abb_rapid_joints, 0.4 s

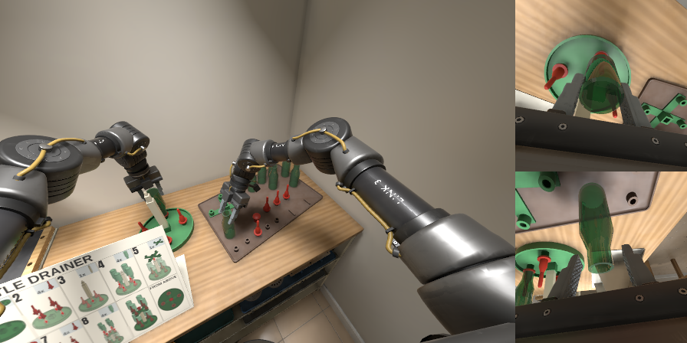R joints 93 -1 -124 64 -38 40 46, 554 43 146, -27 42 -86, -84 -55 0, 56. L joints 95 16 -129 41 -66 31 -27, 683 336 166, 1 0 -100, 55 -84 0, 49. Torso joints 856. Base. Head -9 40. Camera 134 -13 712, 75 -12 -65, -15 -99 0
T_ROB_R: MoveAbsJ [93.2,-1.0,-123.6,64.0,-38.0,40.1,46.5], vmax, fine, tool0;
T_ROB_R: g_MoveTo 56.1;
T_ROB_L: MoveAbsJ [95.0,16.2,-129.2,41.2,-66.4,30.6,-27.0], vmax, fine, tool0;
T_ROB_L: g_MoveTo 49.2;
Set_torso [856.4];
Set_base [0.0,0.0,0.0];
Set_head [-8.7,40.2];

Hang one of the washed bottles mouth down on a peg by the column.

T_ROB_R: MoveAbsJ [93.2,-1.0,-123.7,63.8,-38.0,40.2,46.4], vmax, fine, tool0;
T_ROB_R: g_MoveTo 12.1;
T_ROB_L: MoveAbsJ [94.9,16.3,-129.2,41.0,-66.3,31.1,-27.2], vmax, fine, tool0;
T_ROB_L: g_MoveTo 76.2;
